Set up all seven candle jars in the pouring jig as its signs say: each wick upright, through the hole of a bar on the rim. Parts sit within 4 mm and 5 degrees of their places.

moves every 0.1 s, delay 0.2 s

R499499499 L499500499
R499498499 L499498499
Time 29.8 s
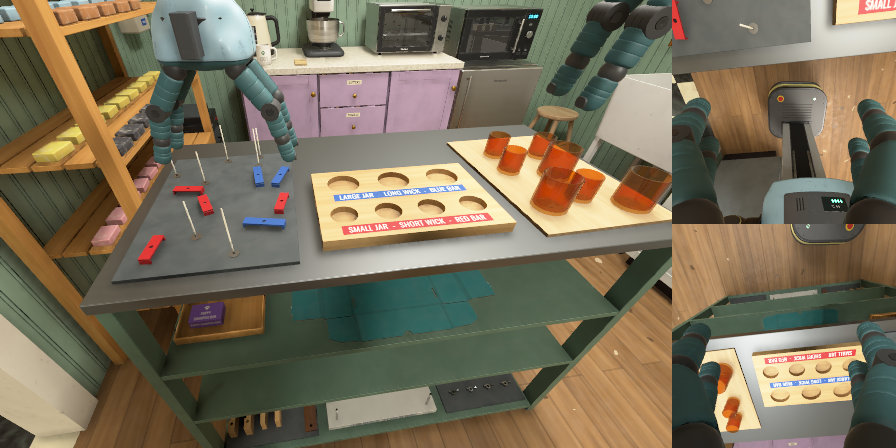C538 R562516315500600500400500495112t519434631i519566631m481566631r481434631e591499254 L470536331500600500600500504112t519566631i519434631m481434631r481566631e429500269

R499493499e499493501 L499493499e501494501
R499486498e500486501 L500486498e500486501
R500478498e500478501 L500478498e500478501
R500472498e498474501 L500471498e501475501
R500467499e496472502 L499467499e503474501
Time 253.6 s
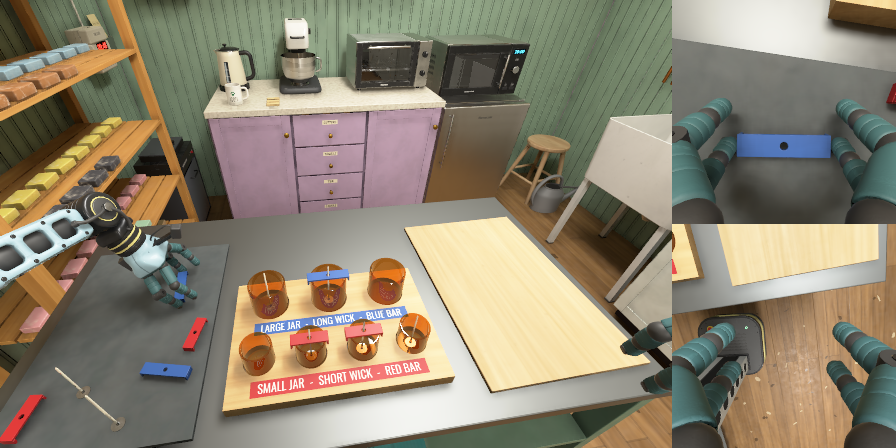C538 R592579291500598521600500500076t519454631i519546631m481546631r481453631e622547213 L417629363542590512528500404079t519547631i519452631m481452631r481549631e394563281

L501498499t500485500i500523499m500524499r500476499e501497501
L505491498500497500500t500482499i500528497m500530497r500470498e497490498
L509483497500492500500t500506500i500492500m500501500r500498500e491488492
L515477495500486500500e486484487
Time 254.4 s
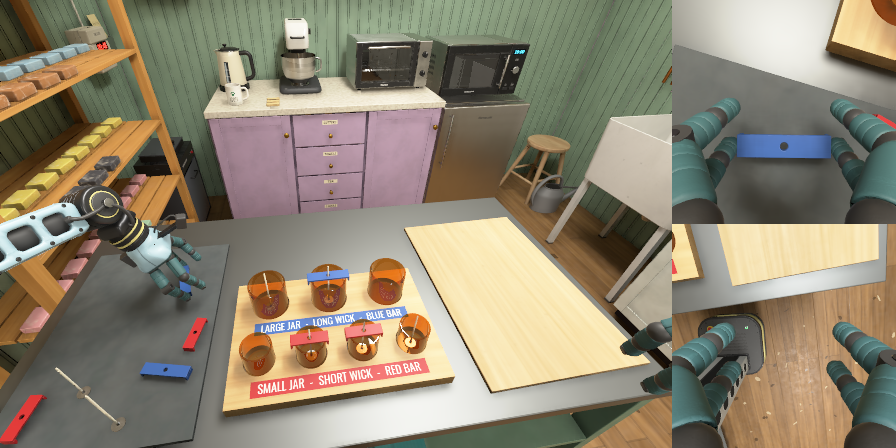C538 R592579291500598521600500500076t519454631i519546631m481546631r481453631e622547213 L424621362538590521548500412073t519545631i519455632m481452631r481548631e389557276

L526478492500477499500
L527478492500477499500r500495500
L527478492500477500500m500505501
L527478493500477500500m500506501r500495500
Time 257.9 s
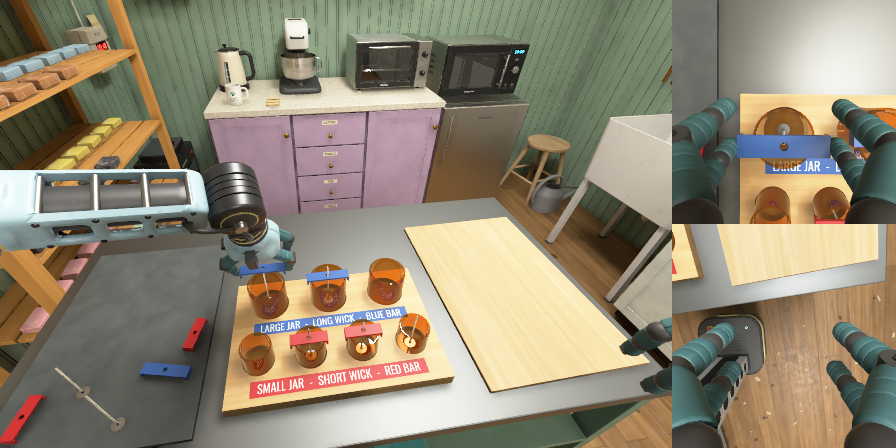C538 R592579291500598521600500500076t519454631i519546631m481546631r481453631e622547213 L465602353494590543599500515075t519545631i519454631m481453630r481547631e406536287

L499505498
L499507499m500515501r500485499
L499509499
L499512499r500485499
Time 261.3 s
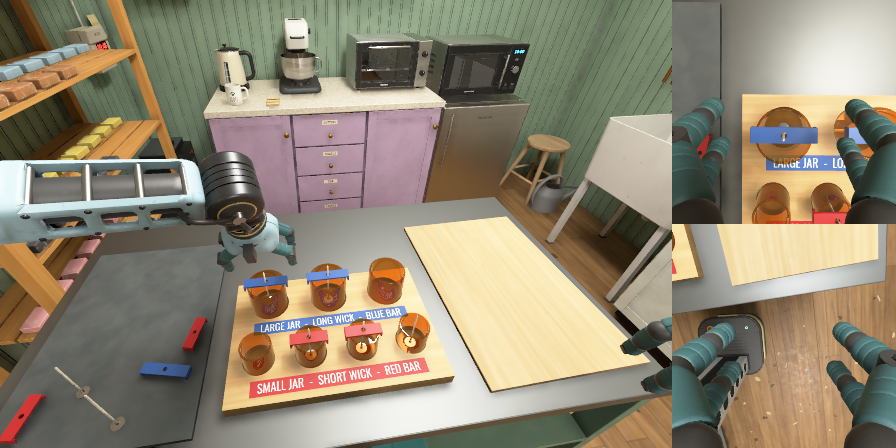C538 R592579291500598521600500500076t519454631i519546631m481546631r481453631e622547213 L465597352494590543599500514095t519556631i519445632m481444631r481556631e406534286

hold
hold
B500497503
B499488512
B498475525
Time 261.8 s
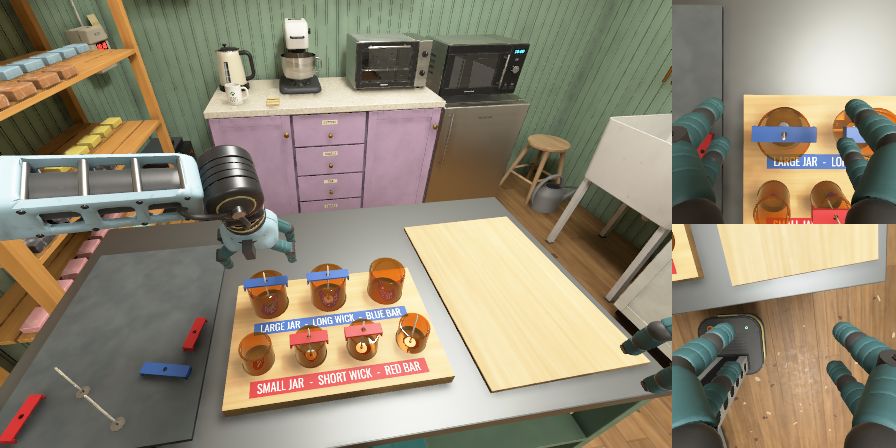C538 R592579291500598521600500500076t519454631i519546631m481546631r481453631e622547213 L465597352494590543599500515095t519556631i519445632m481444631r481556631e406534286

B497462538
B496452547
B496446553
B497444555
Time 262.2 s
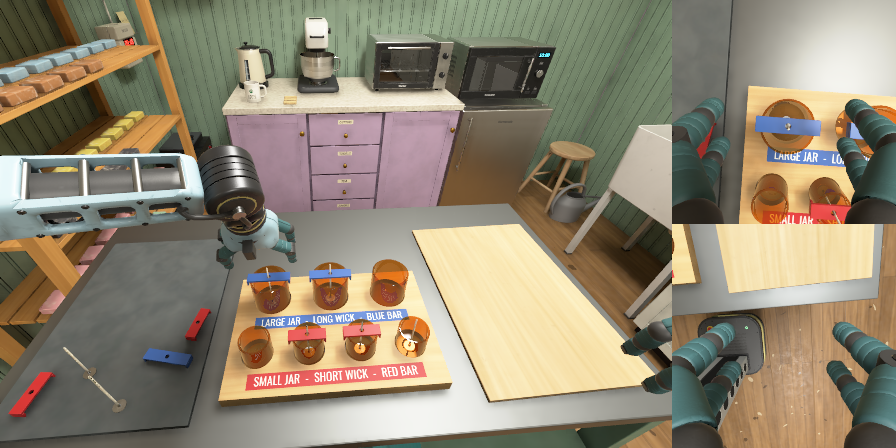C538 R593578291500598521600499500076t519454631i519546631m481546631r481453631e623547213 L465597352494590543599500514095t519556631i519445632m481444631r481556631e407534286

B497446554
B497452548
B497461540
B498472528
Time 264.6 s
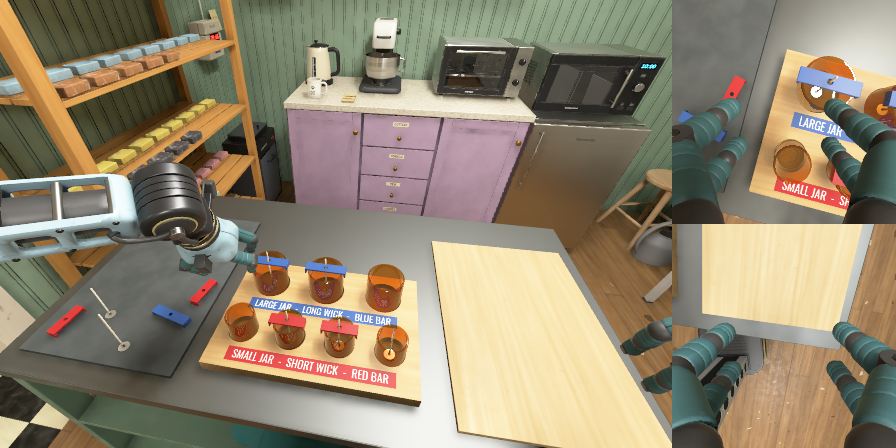C538 R592579291500598521600500500076t519454631i519546631m481546631r481453631e622547213 L446597346497587549600499506057t519535631i519461632m481463631r481538631e388538272

L440503478505506500500t500488500i500512500m500512500r500488500
L441503478504507500500t500488500i500513500m500512500r500487500
L441503479504507500500t500494500i500513500m500507500r500488500
L443503480504506500500t500496500i500507500m500505500r500494500
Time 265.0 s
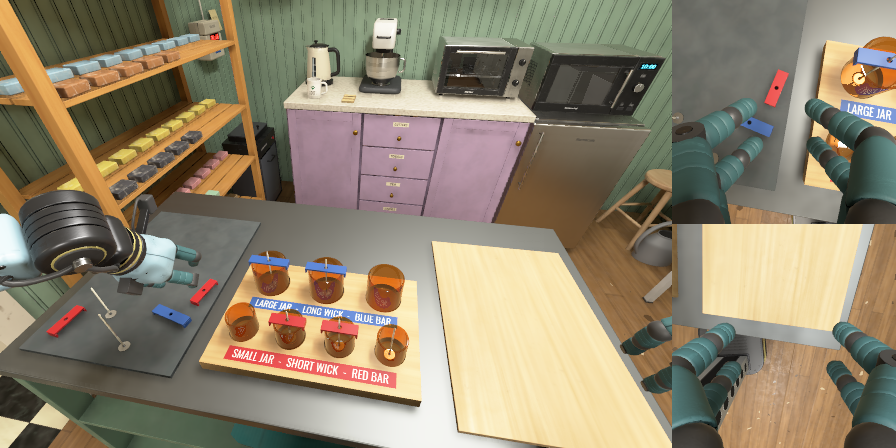C538 R592579291500598521600500500076t519454631i519546631m481546631r481453631e622547213 L426598339502584554600499498029t519520631i519475632m481477631r481525632e375548251

L448502482504505500500t500498499i500503499m500502499r500497499
L456502484504505500500t500493498i500508497m500509497r500492497
L465502487503504501500t500499500i500502500m500503500r500498500
L474501490502503501500i500501500e502516476
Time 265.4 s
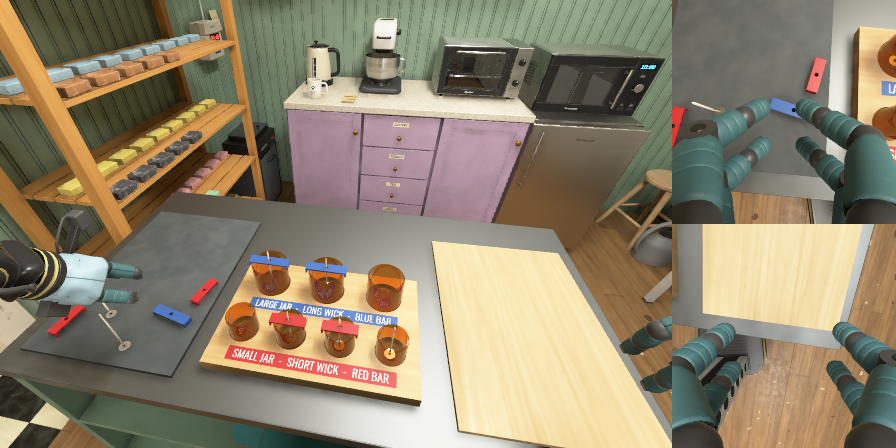C538 R592579292500598521600500500076t519454631i519546631m481546631r481453631e623547214 L408599333506581558600499490016t519515630i519483631m481483630r481517631e372558232

L484500494
hold
L498500499500500500500t500501500
hold
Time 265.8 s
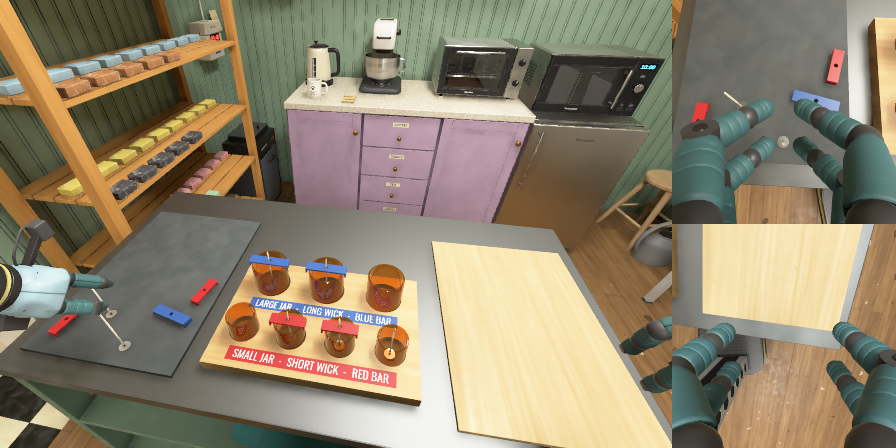C538 R592579292500598521600500500076t519454631i519546631m481546631r481453631e623547214 L400600331507580560599500487015t519515631i519484631m481484631r481516631e372562226

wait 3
L501500499
L502500499
hold
L501499499
hold
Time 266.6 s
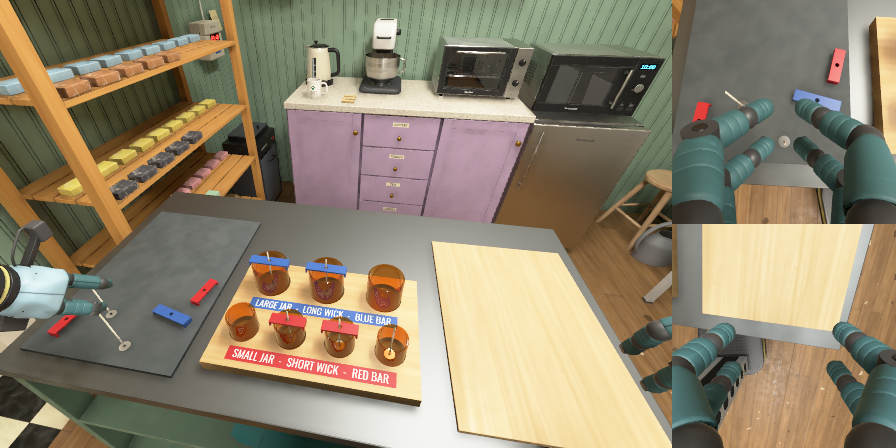C538 R592579292500598521600500500076t519454631i519546631m481546631r481453631e623547214 L401600331507580560599500488016t519516631i519484631m481484631r481516631e372562226

hold
L500508499
L500517499
L500522499
L500520498
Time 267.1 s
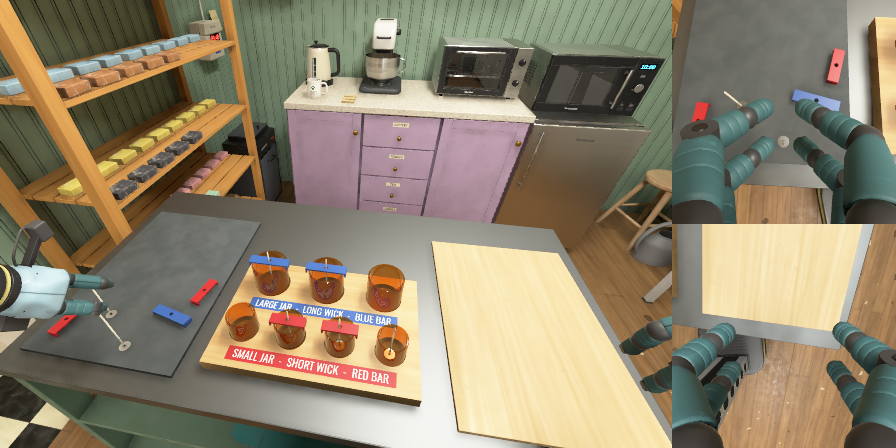C538 R592579292500598521600500500076t519454631i519546631m481546631r481453631e623547214 L401601331508580560599500488016t519516631i519484631m481484631r481516631e372562225

L500513498
hold
hold
hold
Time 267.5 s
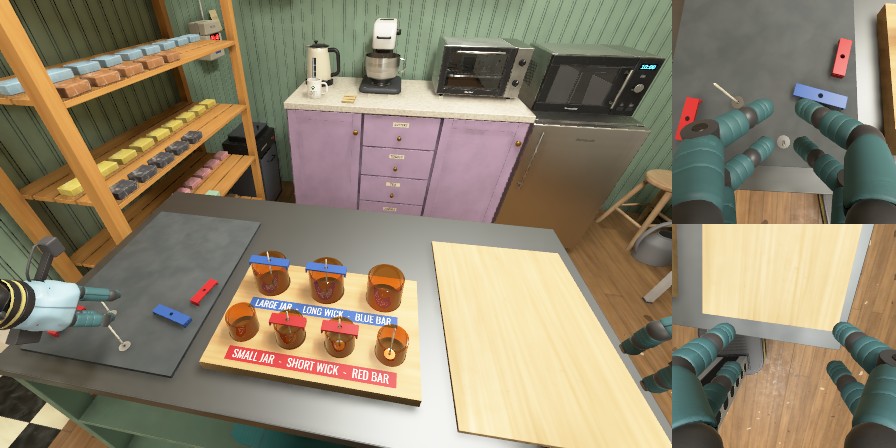C538 R592579292500598521600500500076t519454631i519546631m481546631r481453631e623547214 L401608330507580560599500488016t519516631i519484631m481484631r481516631e372562225

L500500500
hold
hold
L500499500
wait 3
Lt500495500i500505500m500505500r500494500
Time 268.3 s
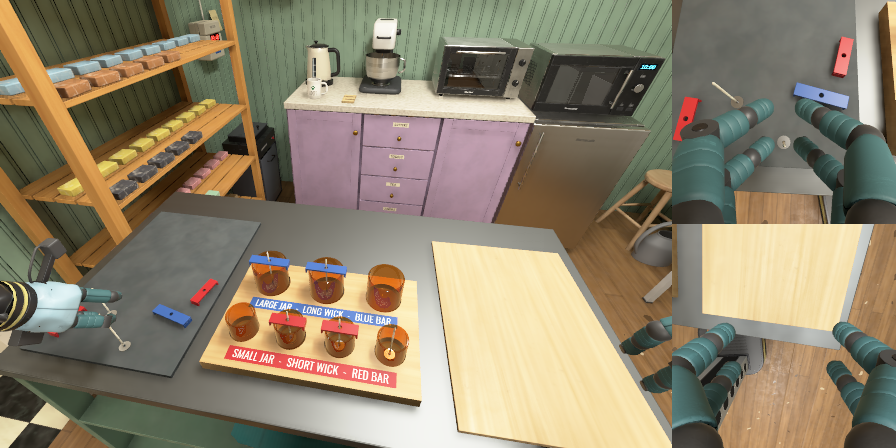C538 R592579292500598521600500500076t519454631i519546631m481546631r481453631e623547214 L401608331507580560599500488016t519516631i519484631m481484631r481516631e372562225

hold
Lt500495500m500505500r500494500
Lt500495500i500505500m500505500r500494500
Lt500495500i500505500m500505500r500494500
Lt500495500m500505500r500494500
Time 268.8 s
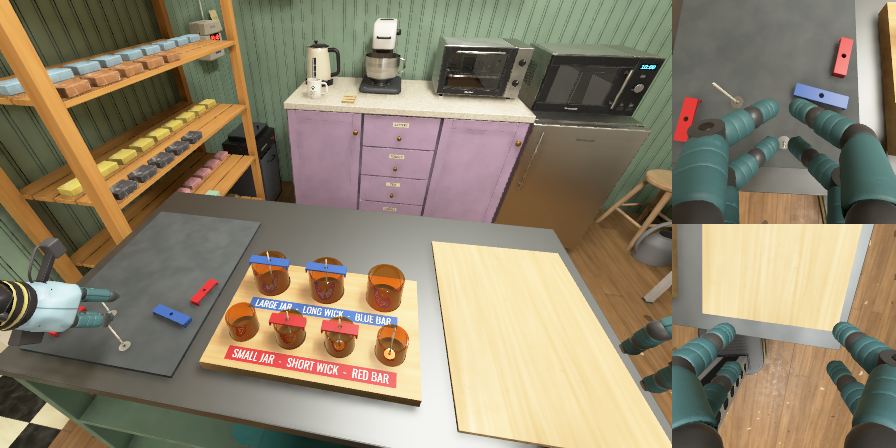C538 R592579292500598521600500500076t519454631i519546631m481546631r481453631e623547214 L401608331507580560599500488005t519510631i519489631m481490631r481510631e372562225

Lt500496500i500505500m500501500r500499499
Lt500498499i500503499m500504498r500495498
Lt500496497i500507496m500509495r500490495
Lt500498498i500504497m500506497r500493497
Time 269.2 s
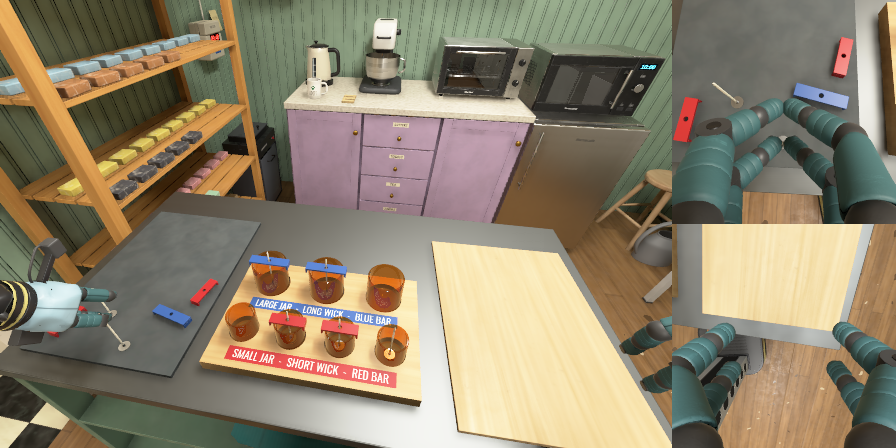C538 R592579292500598521600500500076t519454631i519546631m481546631r481453631e623547214 L401608331507580560599500488000t519506631i519493631m481491632r481508632e372562225

Li500503498m500505498
hold
hold
L500498499
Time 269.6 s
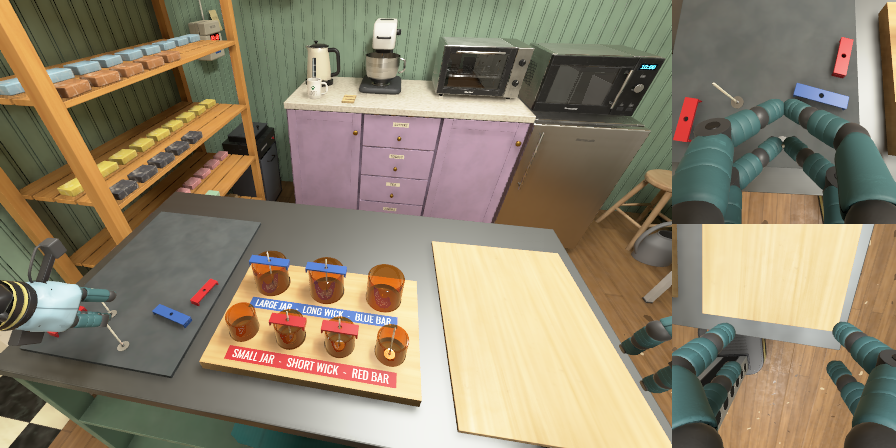C538 R592579292500598521600500500076t519454631i519546631m481546631r481453631e623547214 L401608331507580560599500488000t519506630i519493630m481491631r481507631e372562225

L500497499
L500495499
L501491499
L501485499
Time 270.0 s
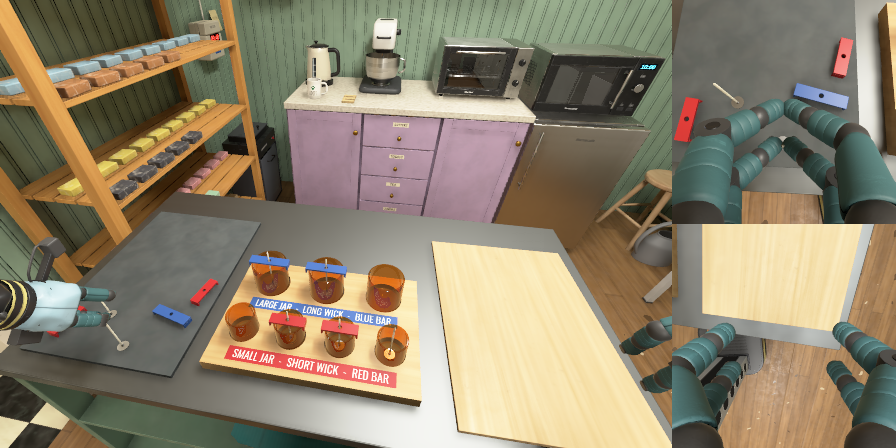C538 R592579292500598521600500500076t519454631i519546631m481546631r481453631e623547214 L401607331507580560599500488000t519506630i519493630m481491631r481507631e372562225

L507476500
L518466503
L533462506
L548466509
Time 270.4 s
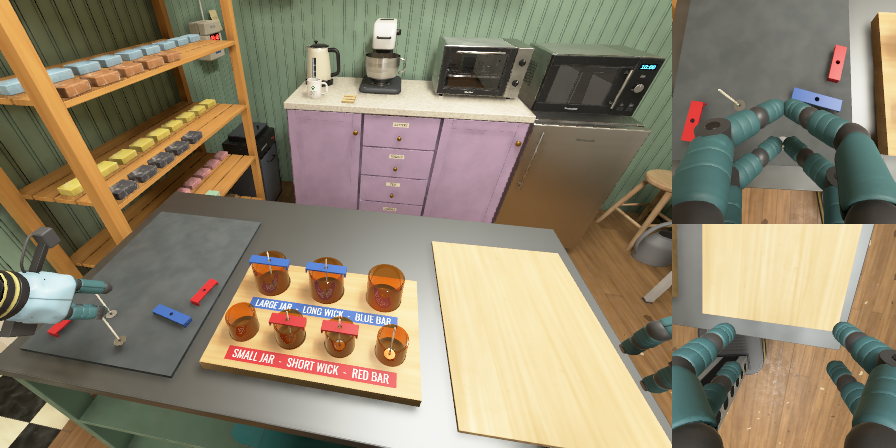C538 R592579292500598521600500500076t519454631i519546631m481546631r481453631e623547214 L403600331508580560599500488000t519506630i519493630m481491631r481507631e372561227

L559474511
L564482512500499500500
L566486512e512465553
L566489512e519461554
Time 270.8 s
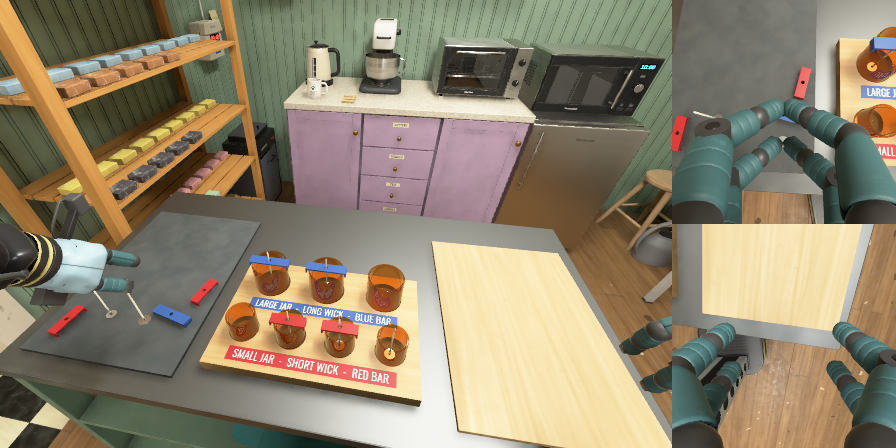C538 R592579292500598521600500500076t519454631i519546631m481546631r481453631e623547214 L421590335507580559599500488000t519506630i519493630m481491631r481507631e372552241

L566489512
L566489512
L566489511501499499500
L567489511
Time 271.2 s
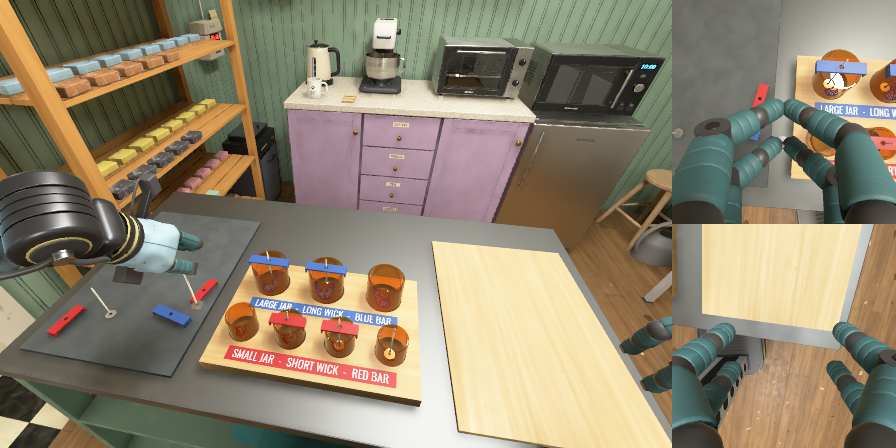C538 R592579291500598521600500500076t519454631i519546631m481546631r481453631e622547214 L444586340506580559599501489000t519506630i519493630m481491631r481507631e380539260

L567489512e548475547
L566489512e552477542
L566489512
L566489512
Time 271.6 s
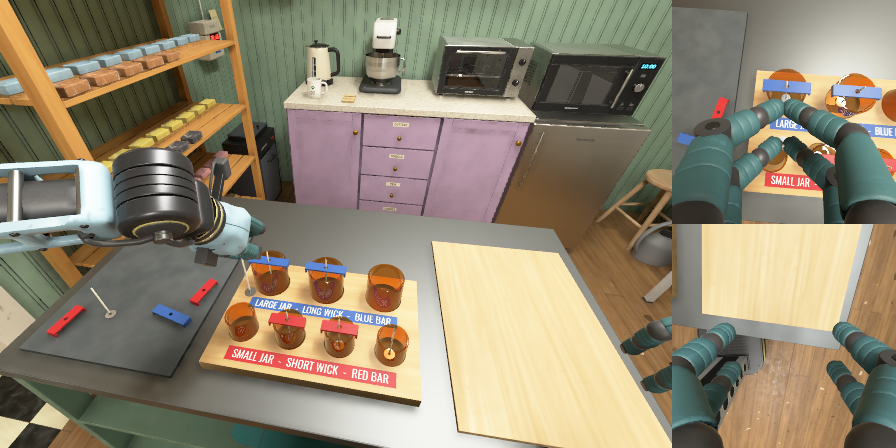C538 R592579291500598521600500500076t519454631i519546631m481546631r481453631e622547213 L467582344505580560600500490000t519506630i519493630m481491631r481507631e396530277

L566489512500500499500
L565489512
L565489512501499499500
L565490512
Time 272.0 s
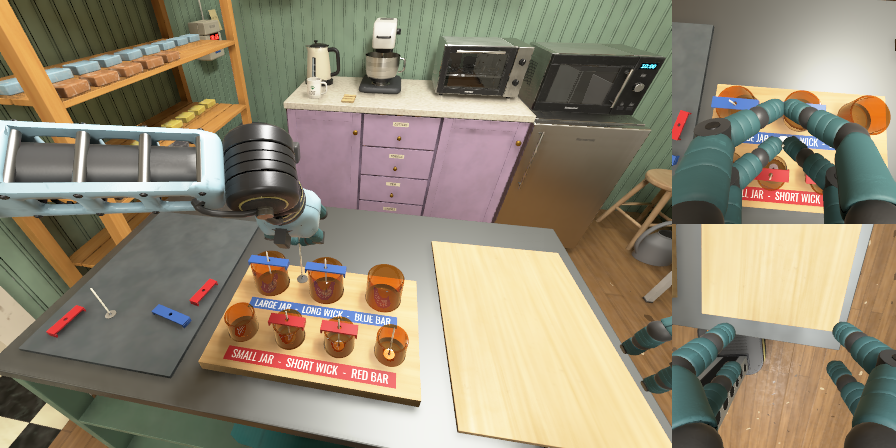C538 R592579291500598521600500500076t519454631i519546631m481546631r481453631e622547213 L491579349505580559600500491000t519506630i519493630m481491631r481507631e417526288

L565495513e566502511
L564502513
L554518511501500500500
L537537507
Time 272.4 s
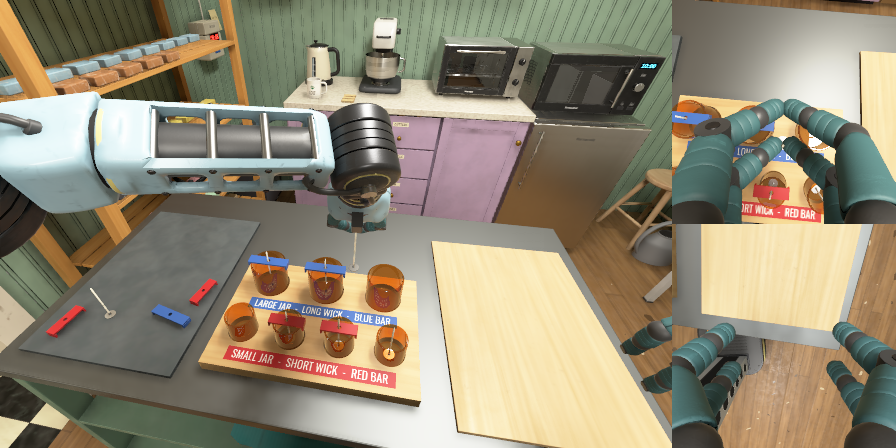C538 R592578291500598521600500500076t519454631i519546631m481546631r481453631e622547213 L516578354505580559600500492000t519506630i519493630m481491631r481507631e440526293

L520549504
L506553502501500499500
L500547501
L498538500
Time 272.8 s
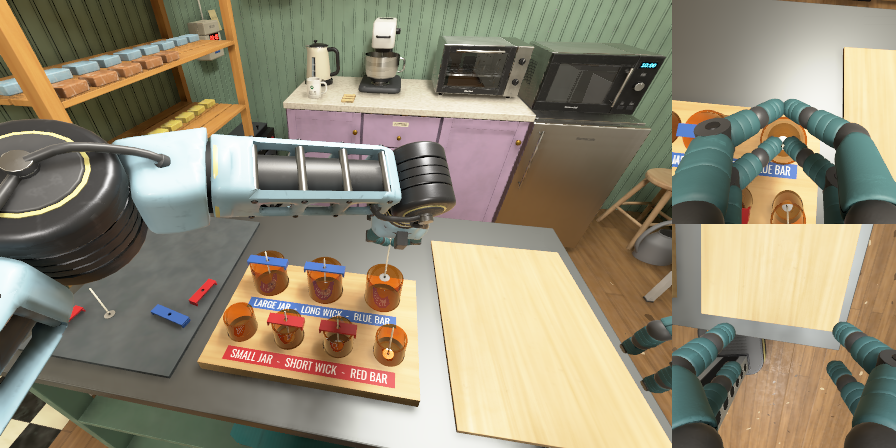C538 R592578291500598521600500500076t519454631i519546631m481546631r481453631e622547213 L524592355504580560600501492000t519506630i519493630m481491631r481507631e451534295

L498525499
hold
L498504499
hold
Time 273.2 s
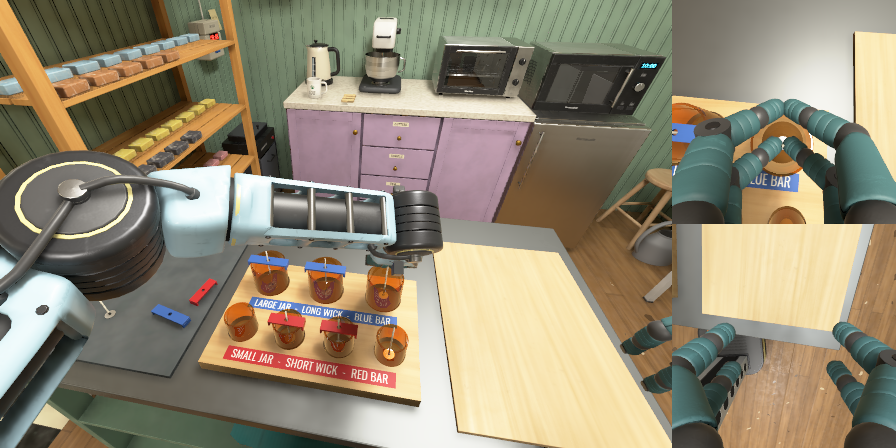C538 R592578291500598521600500500076t519454631i519546631m481546631r481453631e622547213 L524602355505580560600500492000t519506630i519493630m481491631r481507631e452538296

hold
L499499499
hold
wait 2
L498499499
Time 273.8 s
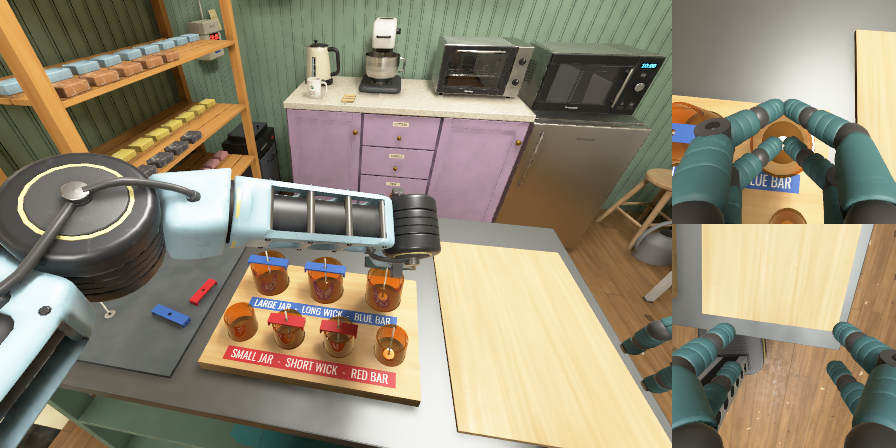C538 R592578291500598521600500500076t519454631i519546631m481546631r481453631e622547213 L524603355505580560600500492000t519506630i519493630m481491631r481507631e452539296

hold
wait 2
L499502499
L500505499
L500507499
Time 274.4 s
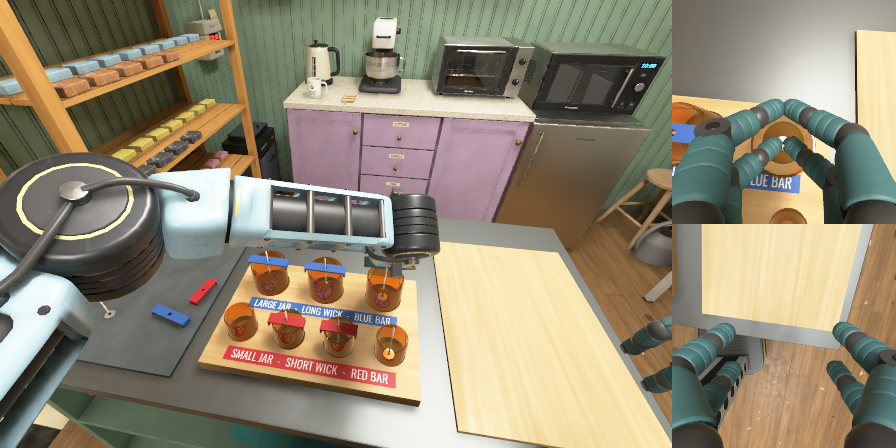C538 R592578291500598521600500500076t519454631i519546631m481546631r481453631e622547213 L524603356505580560600500492000t519506630i519493630m481491631r481507631e452539296

L499506499
L499504499
hold
hold
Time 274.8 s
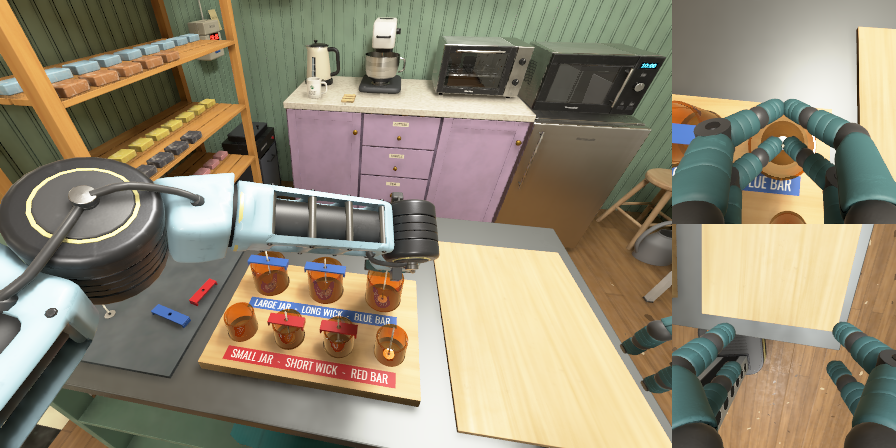C538 R592578291500598521600500500076t519454631i519546631m481546631r481453631e622547213 L524605356505580560600500492000t519506630i519493630m481491631r481507631e452540297

hold
Lr500495498
Lt500501500i500500499m500502499r500498499
Lt500506500i500495500m500497499r500504499
Lt500509501i500492501m500493500r500509500
Lt500508501i500492501m500493500r500509500
Lr500506500
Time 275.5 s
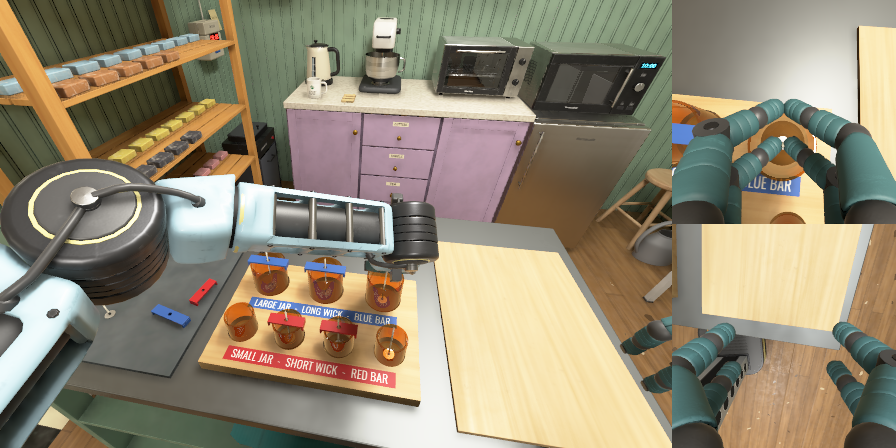C538 R592578291500598521600500500076t519454631i519546631m481546631r481453631e622547213 L524605356505580560600500492003t519510630i519491630m481490631r481509631e452540297

Lt500502500
hold
L499497499
L499488499
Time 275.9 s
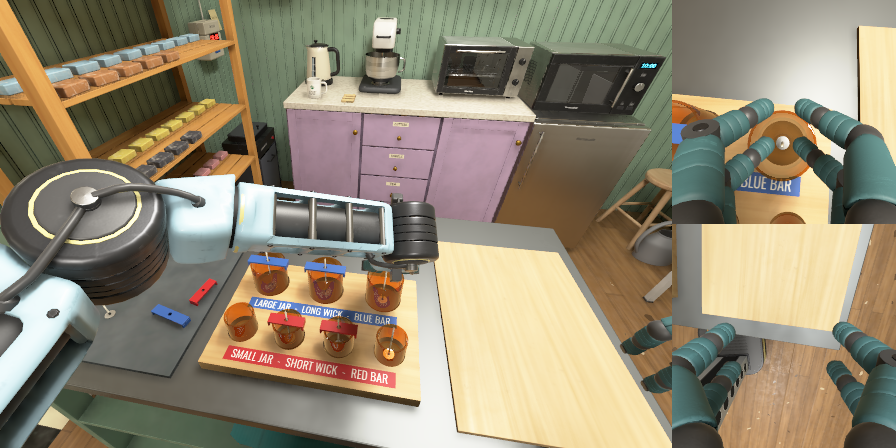C538 R592578291500598521600500500076t519454631i519546631m481546631r481453631e622547213 L524605356505580560600500492015t519516631i519484631m481484631r481516631e452540297

L497477499
L487465498500499500500
L474460497
L456467496500497500500
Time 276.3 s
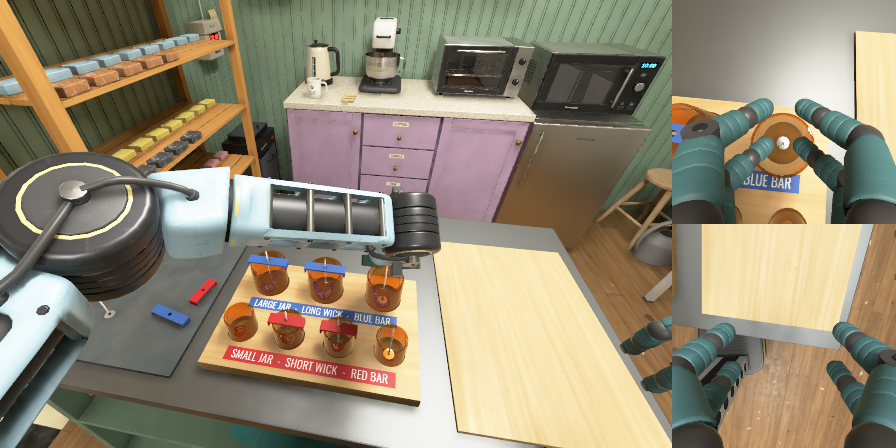C538 R592579291500598521600500500076t519454631i519546631m481546631r481453631e622547213 L523599356504580560600500492016t519516631i519484631m481484631r481516631e450537296

L442480496500496500500
L432493496500496500500
L429502496500496500500e442491490
L428506495499496500500e443494486
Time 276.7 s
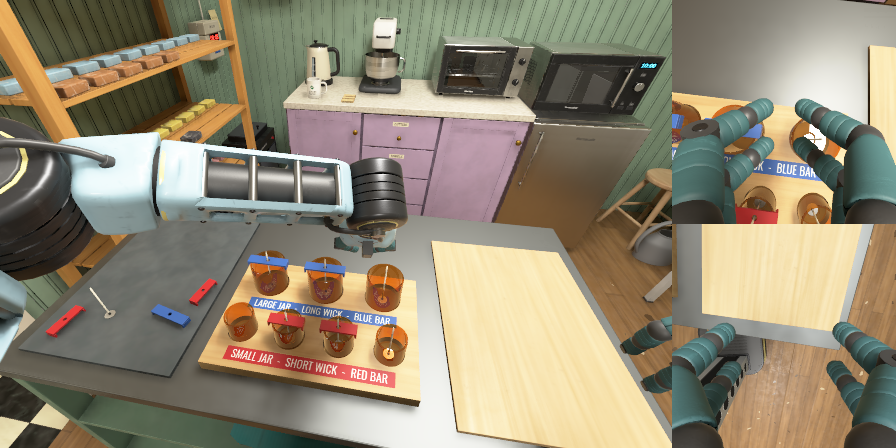C538 R592578291500598521600500500076t519454631i519546631m481546631r481453631e622547213 L506590355503579561600500496016t519516631i519484631m481484631r481516631e434530295

L429507495499496500500
L429508494499495501500
L429508495500495501500
L428509495499495501500
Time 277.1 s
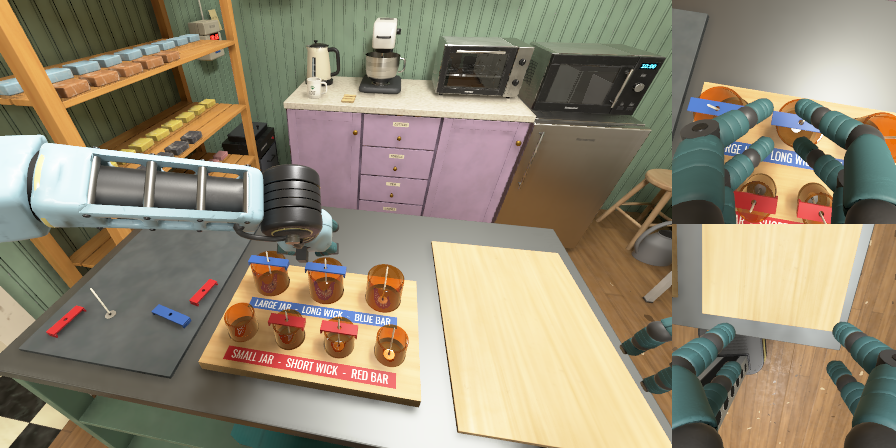C538 R592579291500598521600500500076t519454631i519546631m481546631r481453631e622547213 L482593353500580561600499500016t519516631i519484631m481484631r481516631e414529289

L428509495499496500500e451509470
L428508495499496500500e453510466
L429508495500496500500e457512464
L429508495500495501500
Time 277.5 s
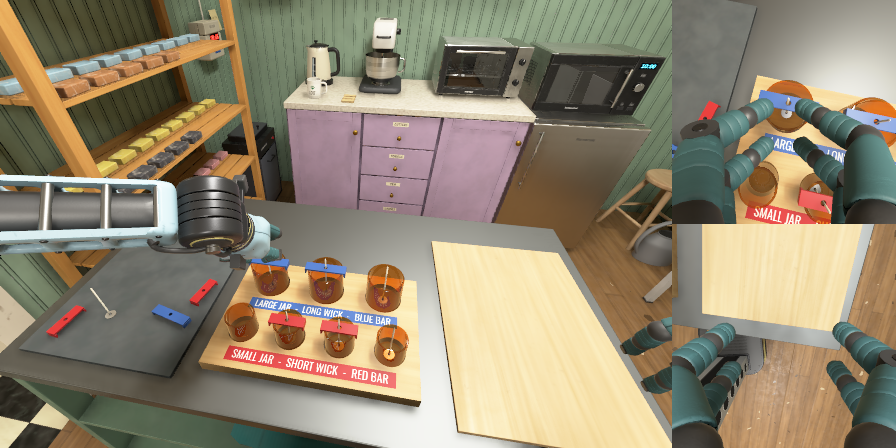C538 R592579291500598521600500500076t519454631i519546631m481546631r481453631e622547213 L457596352497580560600499505016t519516631i519484631m481484631r481516631e396532278

L430508495500495501500
L430508495500495501500e466527461
L430507495500496500500
L430508495500496500500
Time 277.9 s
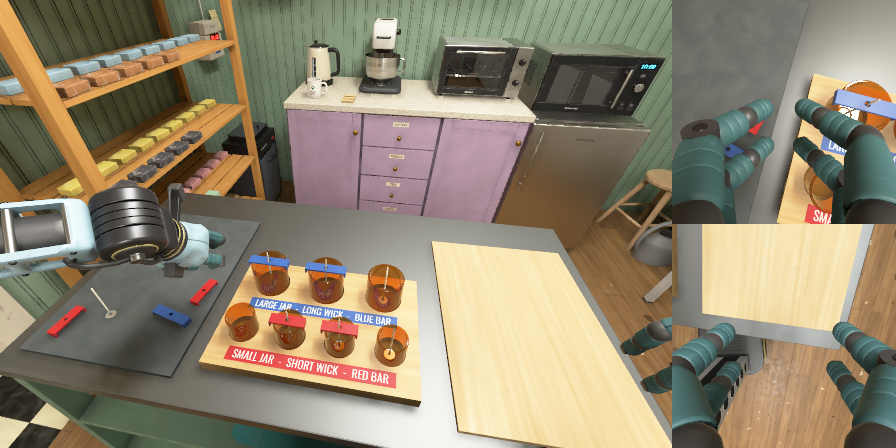C538 R592579291500598521600500500076t519454631i519546631m481546631r481453631e622547213 L433598351494580560599500510016t519516631i519484631m481484631r481516631e383539265

L430507495500496501500
L430508495500495501500
L432507495500495501500
L437507496500496500500
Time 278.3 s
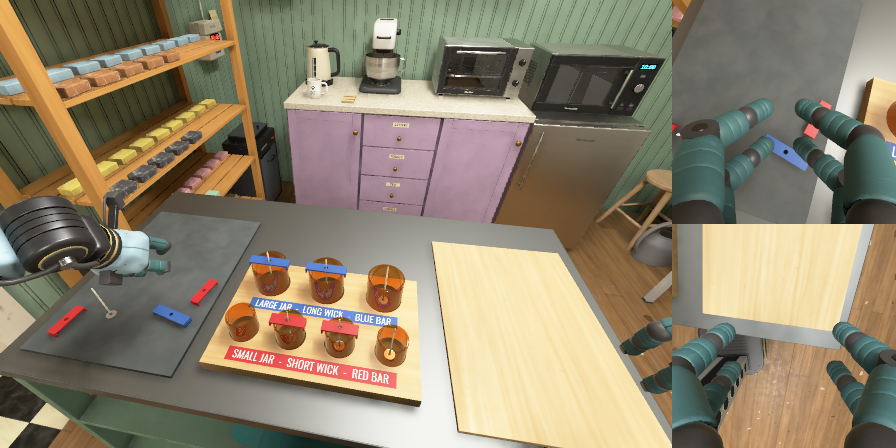C538 R592579291500598521600500500076t519454631i519546631m481546631r481453631e622547213 L408601349491580560599500515016t519516631i519484631m481484631r481516631e375548251

L444506496500496500500
L455505497
L467503497500498501500
L481501498
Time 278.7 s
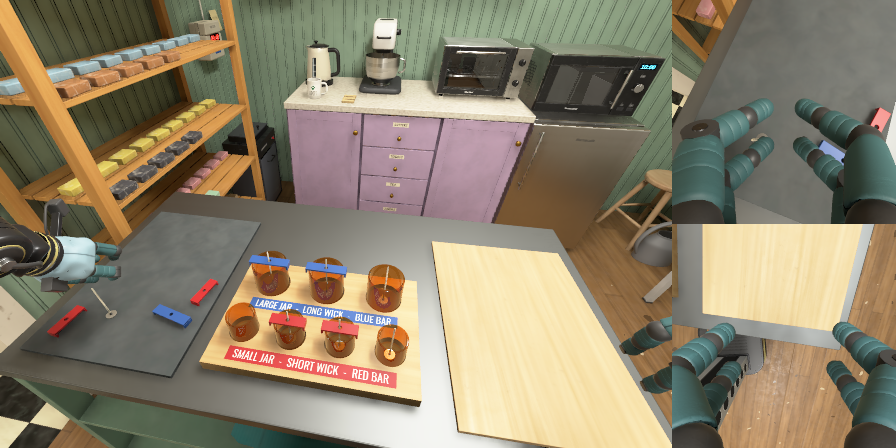C538 R592579291500598521600500500076t519454631i519546631m481546631r481453631e623547213 L388604348489580559598499519016t519516631i519484631m481484631r481516631e373553242

L491500498500499501500
L498499499
hold
hold
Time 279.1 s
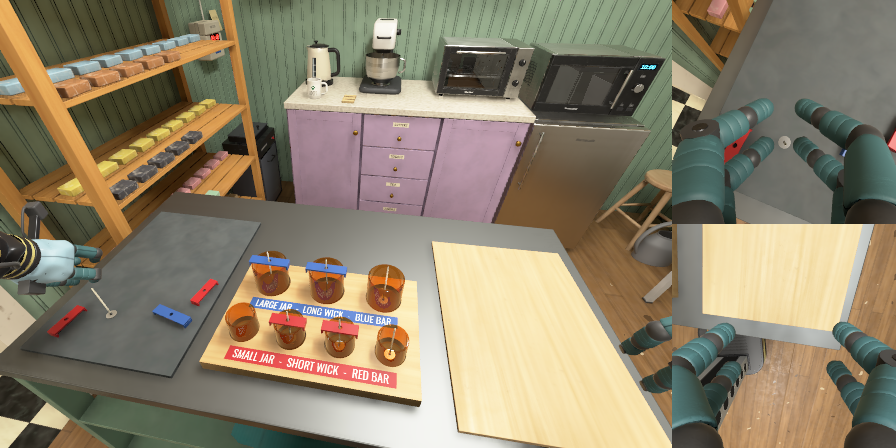C538 R592579292500598521600500500076t519454631i519546631m481546631r481453631e623547214 L383604348488580559598500520016t519516631i519484631m481484631r481516631e373554241

hold
hold
L502500499
hold
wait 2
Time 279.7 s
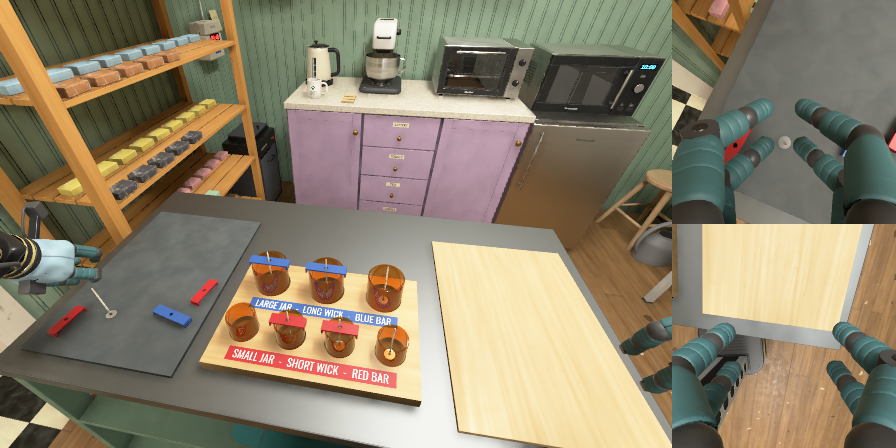C538 R592579291500598521600500500076t519454631i519546631m481546631r481453631e623547213 L383604348488580559598500520016t519516631i519484631m481484631r481516631e373554241

L500499499
hold
L500500499
L501508499
L501516499
L501521499
L500520499
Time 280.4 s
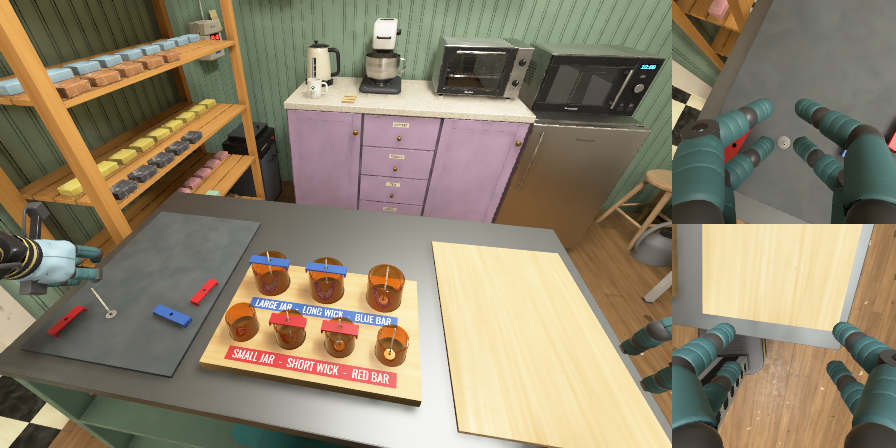C538 R592579291500598521600500500076t519454631i519546631m481546631r481453631e623547213 L384606348488580559598500520016t519516631i519484631m481484631r481516631e373554242

L500513498
L500506498
hold
hold
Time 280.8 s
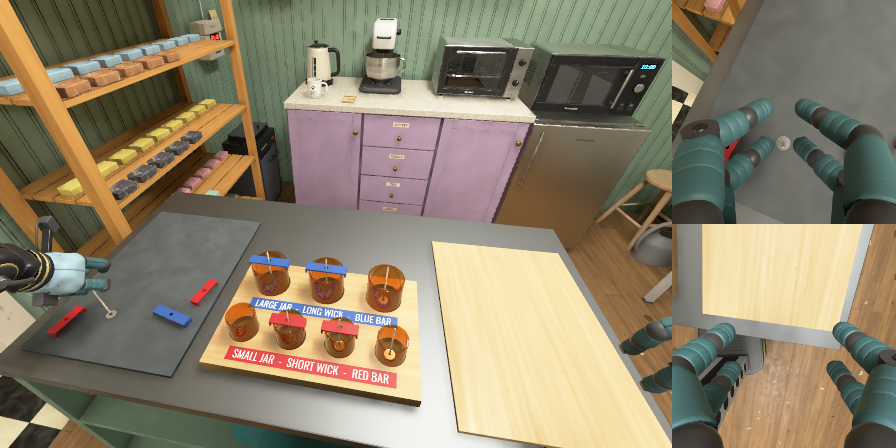C538 R592579291500598521600500500076t519454631i519546631m481546631r481453631e623547213 L384612348488580559598500520016t519516631i519484631m481484631r481516631e373555242

hold
Lt500495500i500505500m500505500r500495500
hold
Lt500495500i500505500m500505500r500495500
Lt500495500i500505500m500505500r500495500
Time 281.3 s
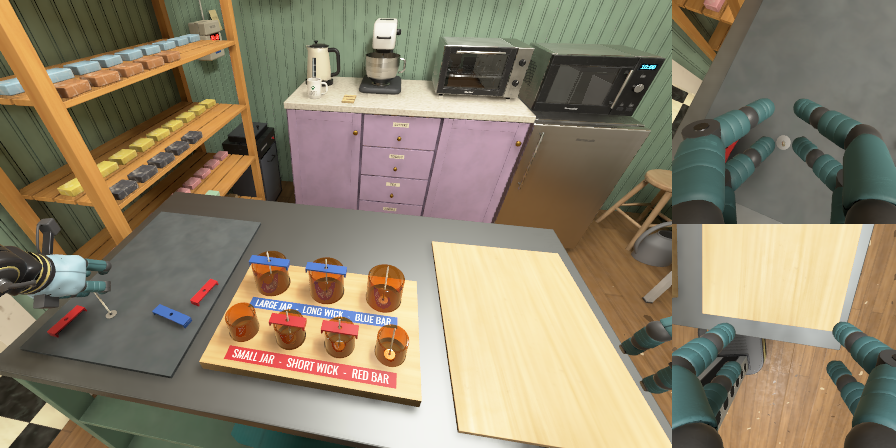C538 R592579291500598521600500500076t519454631i519546631m481546631r481453631e623547213 L384612348488580559598500520009t519513631i519487631m481487631r481513631e373555242

Lt500495500i500505500m500505500r500495500
Lt500495500i500505500m500505500r500495500
Lt500496500i500505500m500505500r500495500
Lt500498499i500503498m500504498r500496498
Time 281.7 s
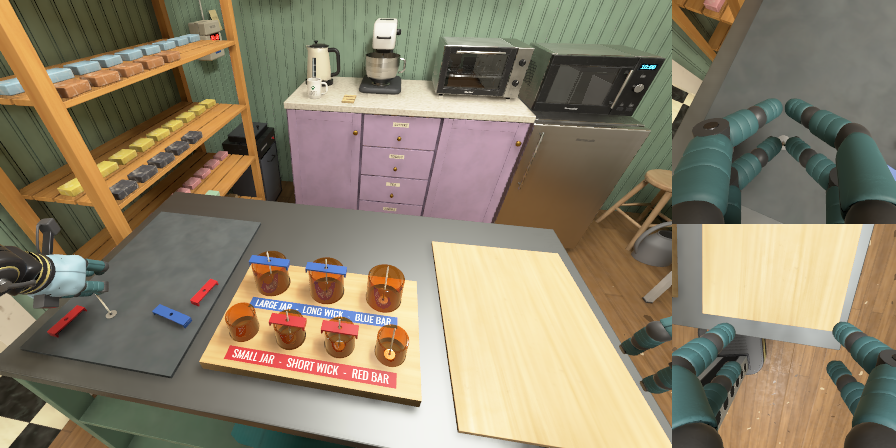C538 R592579291500598521600500500076t519454631i519546631m481546631r481453631e623547213 L384612348488580559598500520000t519507631i519492631m481492632r481508631e373555242

Lt500495497i500508496m500508496r500492496
Lt500498498i500504497m500504497r500496497
Lm500504498
hold
